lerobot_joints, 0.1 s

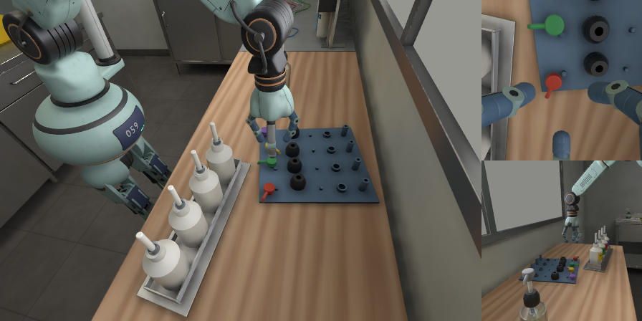R joints 8 43 84 -1 47 16, 585 -92 166, 4 -3 -100, 92 -40 5, 55, tips 0 -35 147, 31 17 147, -31 17 147. Torso joints 319. Base. Camera 642 -504 556, -23 64 -73, 97 23 -10
{"j1.pos": 8.4, "j2.pos": 43.0, "j3.pos": 83.5, "j4.pos": -0.9, "j5.pos": 46.5, "j6.pos": 15.8, "grip.pos": 39, "thumb_x.pos": 0.0, "thumb_y.pos": -35.5, "thumb_z.pos": 146.6, "index_x.pos": 30.9, "index_y.pos": 17.5, "index_z.pos": 146.8, "middle_x.pos": -30.9, "middle_y.pos": 17.5, "middle_z.pos": 147.0, "t1.pos": 318.5, "forward.pos": 0.0, "left.pos": 0.0, "turn_left.pos": 0.0}

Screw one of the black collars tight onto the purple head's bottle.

{"j1.pos": 7.6, "j2.pos": 52.0, "j3.pos": 72.0, "j4.pos": -1.9, "j5.pos": 50.6, "j6.pos": 10.1, "grip.pos": 39, "thumb_x.pos": 0.0, "thumb_y.pos": -35.8, "thumb_z.pos": 146.6, "index_x.pos": 30.3, "index_y.pos": 17.0, "index_z.pos": 146.8, "middle_x.pos": -31.1, "middle_y.pos": 17.5, "middle_z.pos": 146.9, "t1.pos": 318.5, "forward.pos": 0.0, "left.pos": 0.0, "turn_left.pos": 0.0}
